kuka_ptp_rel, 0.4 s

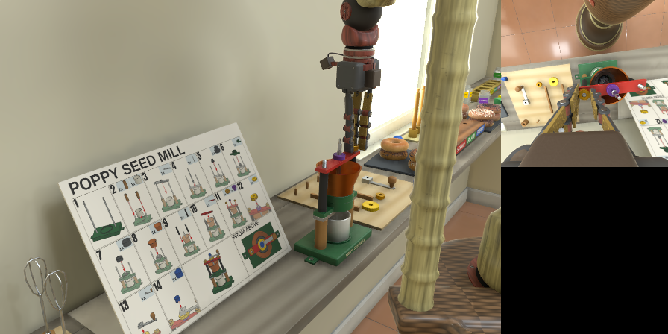R joints -29 -6 30 105 -1 51 160, 428 218 230, -1 -1 -100, -76 64 0, 22. Torso joints 249. Base. Camera -594 388 564, 93 5 -36, 5 -100 -1

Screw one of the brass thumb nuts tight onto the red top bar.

PTP_REL {A1 0.27, A2 -0.09, A3 0.03, A4 0.10, A5 0.18, A6 -0.09, A7 2.07}
GRIP(32.4)
